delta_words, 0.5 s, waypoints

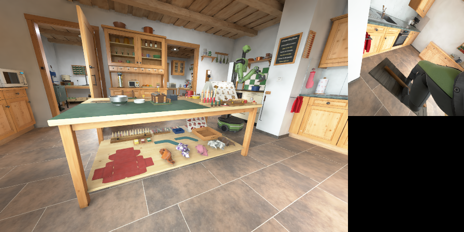R 1458 -77 2024, 1 100 0, 63 -1 -78, 0, tips 18 35 106, 19 55 107, 7 44 65, -10 42 58. Base. Camera 988, 1 27 96, 100 -2 0

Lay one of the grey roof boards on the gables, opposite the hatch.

R right 1 near 1 tipaway 0t501503499i501496497m500500500r500500500 B384495554
